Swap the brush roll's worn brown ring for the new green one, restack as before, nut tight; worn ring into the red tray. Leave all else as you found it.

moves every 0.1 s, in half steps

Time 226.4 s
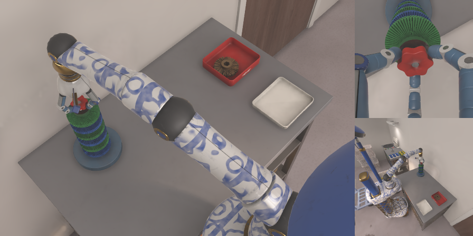C557 R416737417491599507409488541044t500472645i527515647m475517647e488681365

R497500500487618511500
R499500502489618512500
R499500502491620513500
R498500503489620512500
R499500502489618512500t500515495i476489488m518484490
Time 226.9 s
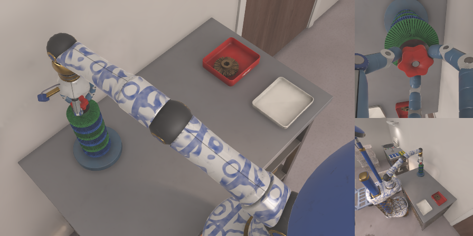C557 R416737417491599506496493600044t500472645i528515647m476517645e486682364

R499500502490618510500
R499500502490618510500m516484492
R499500502490618510500
R499500502490618510500
R499500502490618510500t500518493i476491489
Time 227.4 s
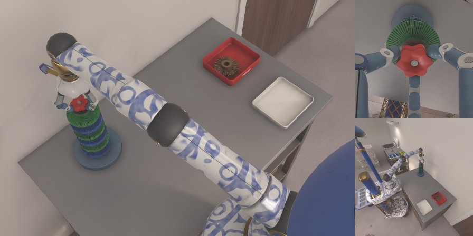C557 R416737417491599506587505549044t500470647i527514646m476515644e485683363

R499500502490618510500
R500500500492612511500
R500500500494570508500
R500498500499526504500i478492491m517488493
hold
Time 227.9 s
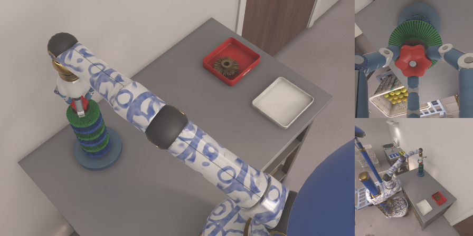C557 R416737417490599506596511476044t500469647i526514645m474513644e484683361

R500498500502500501500
hold
hold
R499498502502498501500t500515495i484494495m513491496
R499498502502496501500t500505499i494498499m505497499
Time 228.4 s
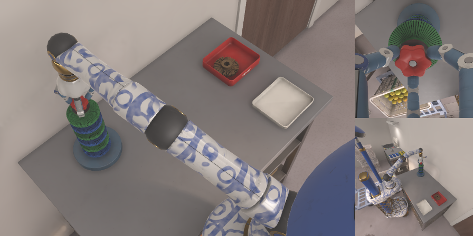C557 R416737417491599507596511476044t500469647i526514645m474513645e484683362

R500500500502494501500t500499500i501500500m500500501
R500500500502494501500t500499500i501500500m499501500
R497500500502494501500t500499500i501501500m499501500
R499500502502488501500t500498499i502501499m499501499
R500500500506450499500t500494499i505503500m496503500
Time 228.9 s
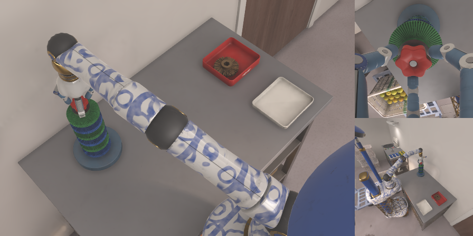C557 R416737417490599507598511483049t500466648i528516646m472514645e485683361

R500500500509408494500t500494499i508504500m493506501
R500498500512386491500i505503501
R500500500512382491500m497503501
R500498500513382492500
R502498501513384492500
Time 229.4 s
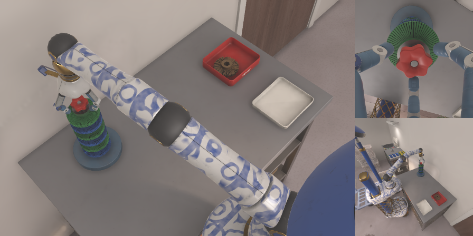C557 R416737417490599507576504565063t500460647i534519646m466520646e486681363

R500500500512384491500
R500500500512382491500
R502500501512384491500e500504503
R500498500512384491500
R498500499512382491500
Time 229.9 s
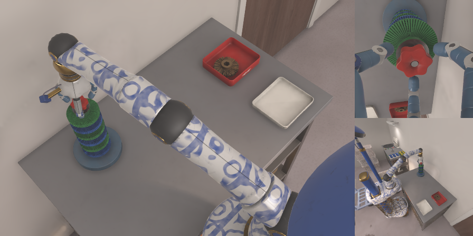C557 R416737417489599507468490594063t500460647i534519646m466520646e487682364

R502500501512382491500
R503498500512384491500
R500498500512384491500
R500500500512382491500
R500500500512382491500
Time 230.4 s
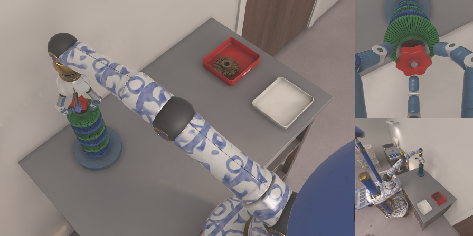C557 R416737418490599507402489514063t500460647i534519646m466520646e488681366

R501500498512384491500
R501500498513384492500
R500500500513382492500
R500498500512382491500
R500500500512384491500
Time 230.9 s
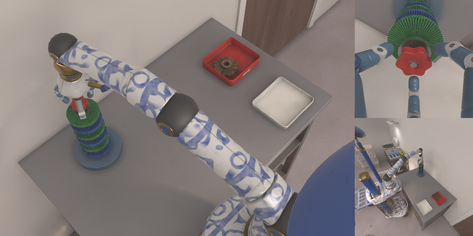C557 R416737417489599507442499419063t500460647i534519646m466520646e490681368

R500500500512384491500
R500498500513384492500
R500500500513390492500
R502500501508430496500
hold
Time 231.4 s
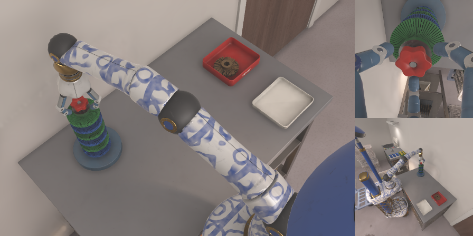C557 R416737417489599507531510406063t500460647i534519646m466520646e491681370

hold
hold
Rt500505500i496498500m504498500
hold
Rt500505500i496498500
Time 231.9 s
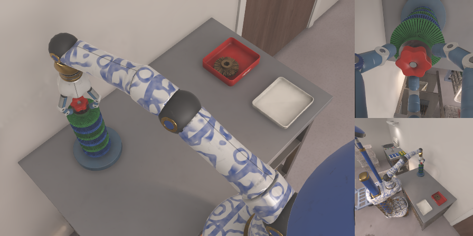C557 R416737418489599507533510406057t500464647i532518646m468518646e492681370

Rt500505500i496498500m504498500
Rt500505500i496498500m504498500
Rt500505500i496498500
Rt500501500i496498500m503498500
Rt500501500i499500500m501499500
Rt500508497i491495497m509495497
Rt500515495i483490493m517490493
Rt500519493i478487490m522487490
hold
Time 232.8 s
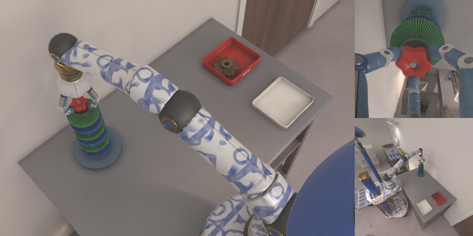C557 R416737418489599507532510406045t500470646i526515646m473516646e492681370

R500498500497526500500
R500498500492572504500i480489491
R500498500490604507500
R501498498488618509500
R498498499488618509500
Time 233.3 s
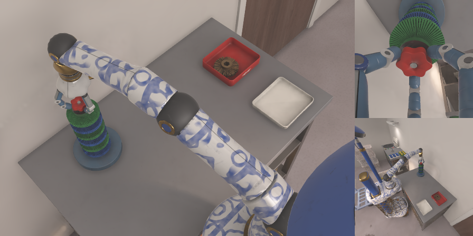C557 R416737418490599507467504406044t500471646i526514646m474517646e490681369

R498498499487618511500
R498498499487618511500
R498498499487620511500t500515494i478490490m520485489
R498500499487620511500
R500498500488618513500
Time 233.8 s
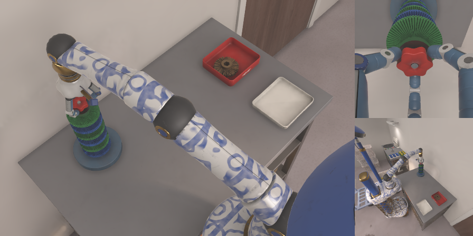C557 R416737417491599507401492487044t500472645i527515646m474517647e488682367

R499498502488618513500
R497498500489620512500
R497498500489620512500t500513496i477490489m521484489
R499498502489618512500
R499500502489618512500
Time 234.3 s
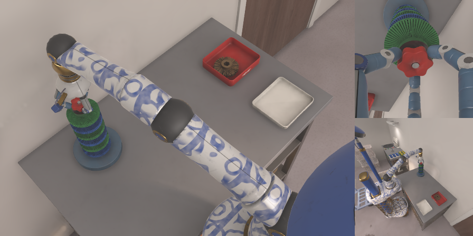C557 R416737417491599507436489576044t500472645i527514646m474517646e487682365

R500500503489618512500
R500500503489620512500i476492489m520484490
R500500503489620512500
R500500503490618510500i474493489m518484491
R502500501490618510500
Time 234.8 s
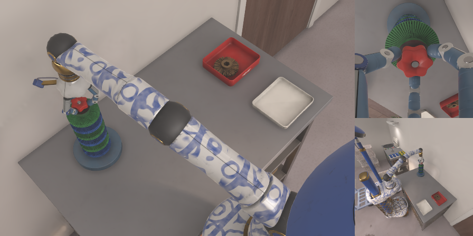C557 R416737417490599506539498592044t500471645i528514647m475516645e486683364

R502500501490618510500
R502500501489620512500
R500500500490620510500t500517494i474494489m517488493
R500500500490620510500
R500500500491592508500
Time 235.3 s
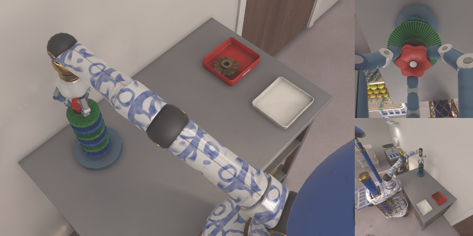C557 R416738418490599507599510496044t500470647i525515646m473513645e485684362

R500500500496546505500i478493490m520490493
hold
R500500497i480491491m522492492
hold
hold
Rt500509497i490495496m511496497
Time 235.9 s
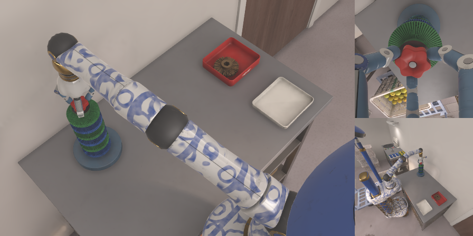C557 R416738418490599507596511476044t500470647i524515645m472512645e485684362

R500500497502496501500t500499500i499500500m500499500
R500500497502494501500i500501500m499500500
R498500499502492501500t500498500i501501500m499501500
Ri501501500m498501500
R500500500501488498500t500498500i501501500m498502500
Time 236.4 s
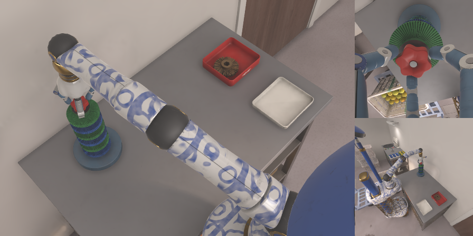C557 R416738417489599507597512479049t500467647i527517646m471513645e485683361

R500500500505450496500t500493500i507503500m494505501e498500496
R500500500509410494500i508503500m496505501
R500498500510390493500i506502501
R502498501512388491500m499503501
R502500501512388491500
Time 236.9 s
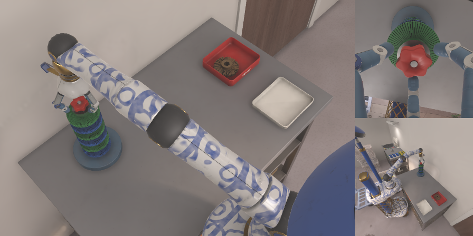C557 R416738417490599507579504562063t500460647i534520647m466519647e485682362

R500500500512388491500
R500500500510386493500
R500500500510388493500
R500500500512388491500
R500498500512388491500
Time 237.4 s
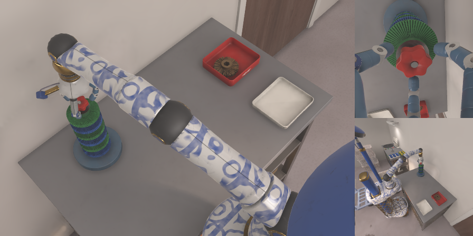C557 R416738417490599507486492599063t500460647i534520647m466520647e487682364

R500500500510388493500
R501500498510386493500
R503500500512386491500
R500498500512386491500
R500498500512388491500
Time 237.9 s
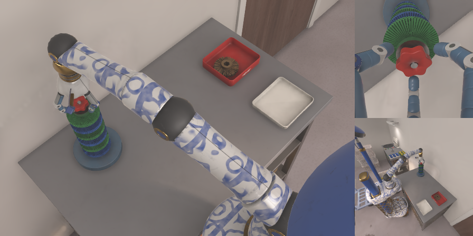C557 R416737417490599507407488536063t500460647i534520647m466520647e488681366

R502500501512388491500
R500500500512388491500
R500500500510388493500
R500500500510386493500
R501498498513386492500
